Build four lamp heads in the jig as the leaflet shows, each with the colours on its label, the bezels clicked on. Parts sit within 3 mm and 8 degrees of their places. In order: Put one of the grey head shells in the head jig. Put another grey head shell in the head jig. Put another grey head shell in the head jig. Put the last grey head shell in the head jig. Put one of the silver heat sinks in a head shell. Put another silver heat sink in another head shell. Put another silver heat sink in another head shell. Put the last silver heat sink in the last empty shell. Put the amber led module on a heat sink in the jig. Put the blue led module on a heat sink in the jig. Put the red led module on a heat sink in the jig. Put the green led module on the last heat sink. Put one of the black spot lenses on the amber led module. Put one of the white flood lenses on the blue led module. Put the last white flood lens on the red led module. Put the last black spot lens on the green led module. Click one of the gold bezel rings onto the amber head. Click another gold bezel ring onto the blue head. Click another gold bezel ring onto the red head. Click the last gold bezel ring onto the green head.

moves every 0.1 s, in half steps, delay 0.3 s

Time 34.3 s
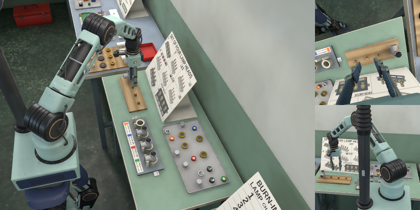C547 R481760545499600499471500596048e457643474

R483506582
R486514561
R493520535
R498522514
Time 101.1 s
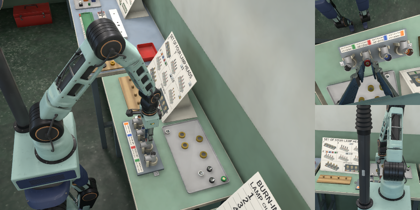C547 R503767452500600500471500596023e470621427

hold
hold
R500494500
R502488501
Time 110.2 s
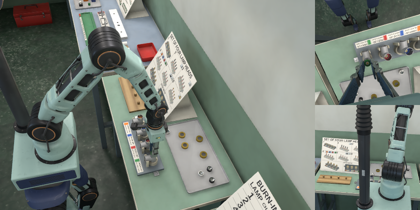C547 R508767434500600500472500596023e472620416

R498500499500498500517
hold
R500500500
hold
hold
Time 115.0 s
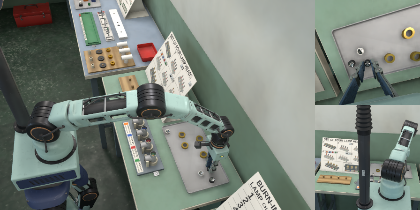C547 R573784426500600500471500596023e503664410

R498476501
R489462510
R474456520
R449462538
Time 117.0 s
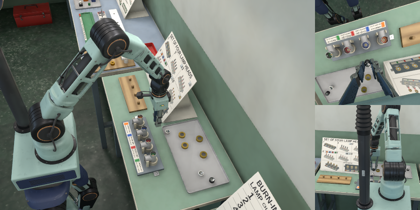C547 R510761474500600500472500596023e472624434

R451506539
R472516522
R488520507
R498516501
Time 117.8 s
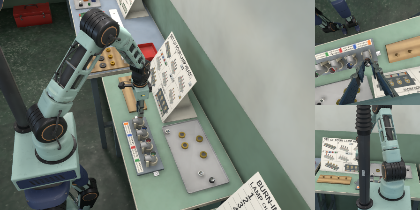C547 R492763488500600500472500596023e463623445

R500502500
R500506500
R500510500
R500510500
R500510500
R500508500
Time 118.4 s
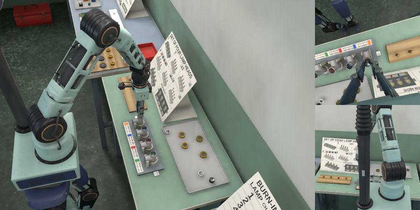C547 R492764488500600500472500596023e464624446

R500508500
R500510500
R500508500
hold
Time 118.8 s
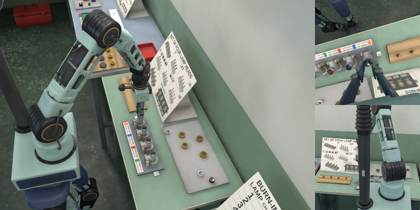C547 R492766488500600500472500596023e465624446

R500500500
hold
hold
R500500500498498499517
hold
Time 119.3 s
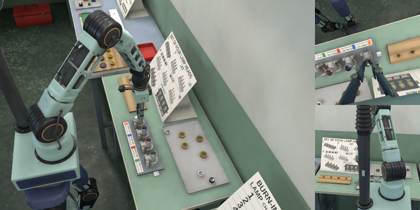C547 R492767488500600500472500596023e465625447

R500500500500500500500
hold
hold
hold
hold
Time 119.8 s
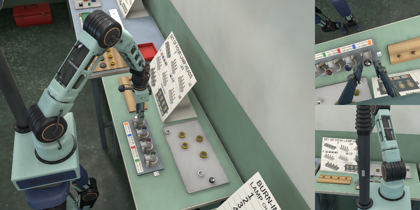C547 R492767488500600500471500596040e465625447

hold
R500496500
R502490501
R511482497
R524476494
R549486486
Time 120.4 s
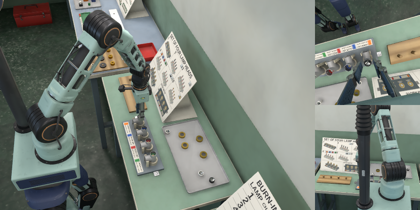C547 R492766488500600500471500596040e465625447

R576502478e541518476
R590518474
R591526474
R587532477
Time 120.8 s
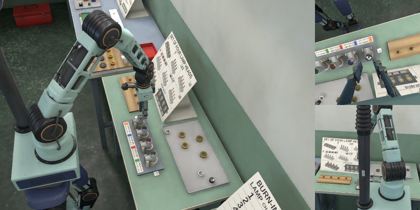C547 R498763487500600500471500596040e466624444

R580534479
R558536482
R538534489
R520528495
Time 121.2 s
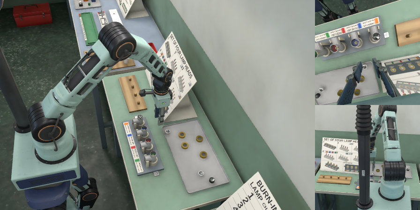C547 R517768481499600500471500596040e478632440

R507522498
R500512500
R499504502
R500502500
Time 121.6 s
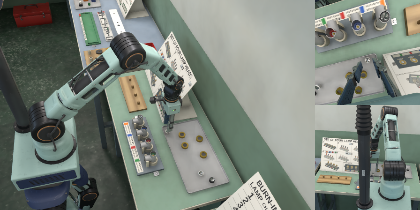C547 R527776478499600500471500596040e485641440

hold
hold
hold
R498514501
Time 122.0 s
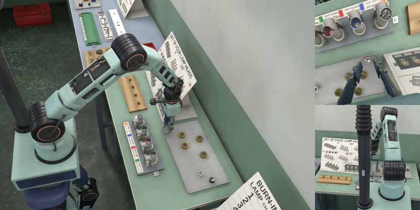C547 R527777478500600500471500596040e485641440

R498528501
R500532500
R501526498
R498516499
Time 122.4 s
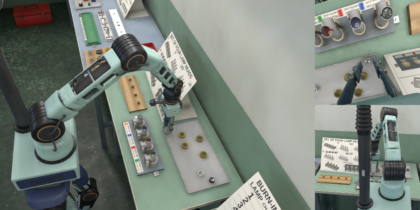C547 R526779478500600500471500596040e485642441

R500508500
hold
hold
R500500500500500500473
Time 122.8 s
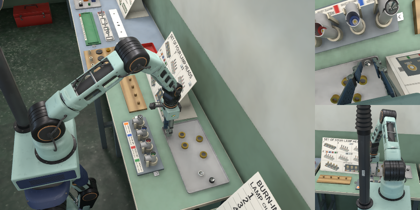C547 R526784478500600500471500596040e487645442

hold
hold
hold
hold
hold
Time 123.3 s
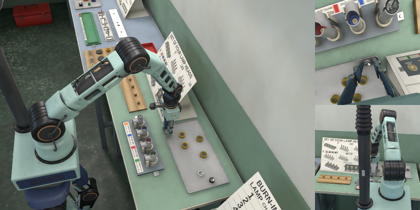C547 R527784478500600500471500596032e487645442

hold
hold
R500488500
R498474499
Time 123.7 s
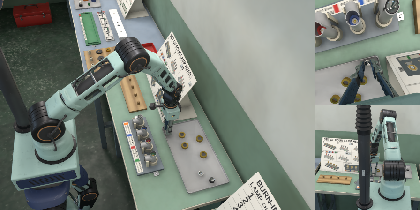C547 R527784478500600500471500596023e487645442

R488458497
R475444493
R454432488
R433428480
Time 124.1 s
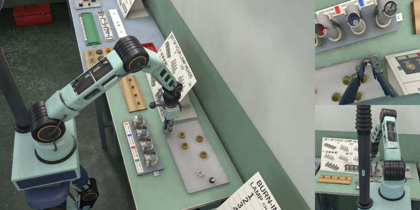C547 R526781478500600500471500596023e486643442

R419432477
R415444478
R419466479
R432490482
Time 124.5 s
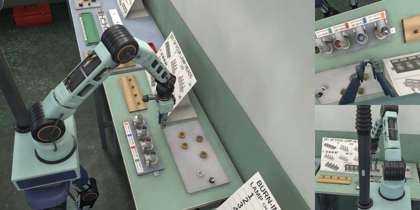C547 R517767475501600500471500596023e476630438

R459510489
R483520495
R496518499
R500510500
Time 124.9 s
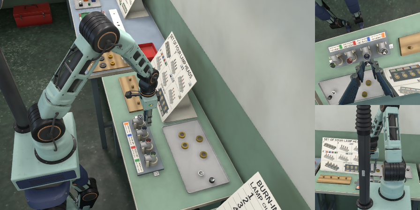C547 R499760471501600500471500596023e465619434

hold
hold
R500500500
hold
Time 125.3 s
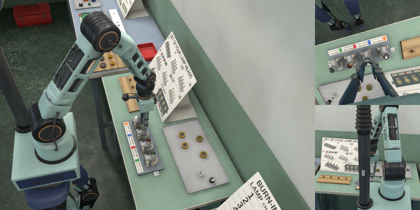C547 R497763470500600500471500596023e466620436

hold
R500504500
R500508500
R500510500
R500510500
R500510500
